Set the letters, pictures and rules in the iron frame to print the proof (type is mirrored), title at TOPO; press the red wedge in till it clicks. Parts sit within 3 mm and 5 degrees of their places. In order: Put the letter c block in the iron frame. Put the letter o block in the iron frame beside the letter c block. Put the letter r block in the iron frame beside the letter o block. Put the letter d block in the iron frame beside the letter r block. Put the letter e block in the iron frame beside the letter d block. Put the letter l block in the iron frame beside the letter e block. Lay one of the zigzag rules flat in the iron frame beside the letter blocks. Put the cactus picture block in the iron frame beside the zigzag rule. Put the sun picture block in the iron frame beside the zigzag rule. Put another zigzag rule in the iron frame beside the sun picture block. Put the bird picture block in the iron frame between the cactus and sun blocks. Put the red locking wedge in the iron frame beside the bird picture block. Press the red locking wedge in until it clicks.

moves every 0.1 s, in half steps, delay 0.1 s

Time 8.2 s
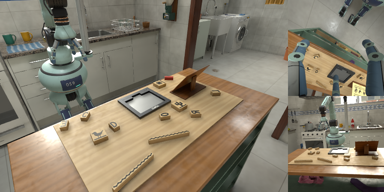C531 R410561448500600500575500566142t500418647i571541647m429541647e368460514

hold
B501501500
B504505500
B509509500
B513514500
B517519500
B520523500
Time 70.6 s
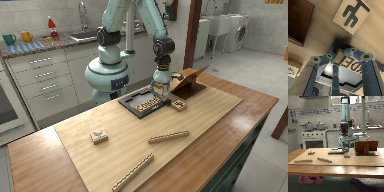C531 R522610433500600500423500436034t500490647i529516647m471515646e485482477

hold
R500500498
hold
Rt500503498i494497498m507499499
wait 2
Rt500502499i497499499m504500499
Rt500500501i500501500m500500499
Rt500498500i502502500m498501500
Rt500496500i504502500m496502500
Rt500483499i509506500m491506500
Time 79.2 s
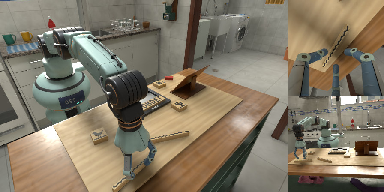C531 R492604328504600495571494430050t500467647i528517647m471516646e436532399

R499526506504498503500
R499532504t500506499m504498500
R498528500t500506500i495497500m505497500
R498520500t500506500i495497500m506497500
R500512500t500505500i495497500
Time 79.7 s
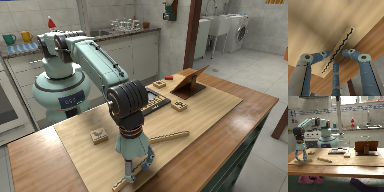C531 R492611329503600497572496431036t500475647i523514647m476513647e437536398

Rt500506500i495497500m505497500
Rt500506500i495497500m506497500
Rt500505500i495497500
R500500500t500506500i495497500m506497500
Rt500501499i495496499m506497499
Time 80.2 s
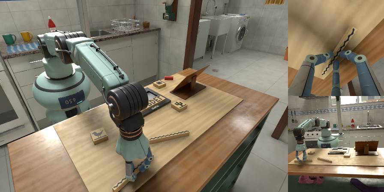C531 R492612329503600497572496431020t500483647i516510647m484510647e437536398

Ri495496499m501499499
Rt500500499i497497499m500499499
Rt500507498i497497498m504497498
Rt500509497i497497497m506495497
Ri497497498
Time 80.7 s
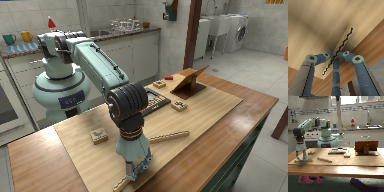C531 R492612329503600497572496431015t500483647i512508647m487509646e437536398

Rt500506498i497496498m503495498
hold
R500496500
R500472500500498500500i496496498m504496498
R501446506500492500500
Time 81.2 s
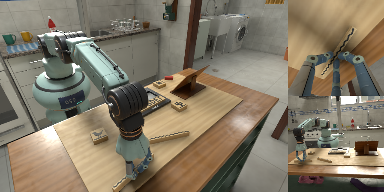C531 R492611329503600497572496431013t500484647i511508646m489508646e437536398

R503442537500468502500
R505450574499440504500
R506470601499422504500
R506490611499412504500t500507497i499496499m501496499
R506500611499406504500
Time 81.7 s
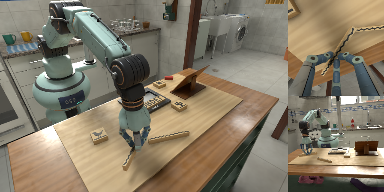C531 R493599346502600497596497473011t500484647i509508646m491508645e436513407

R505500607501404504500
R505500605501404506500
R507500605501402504500
R506500601501402504500
R506500599499402504500
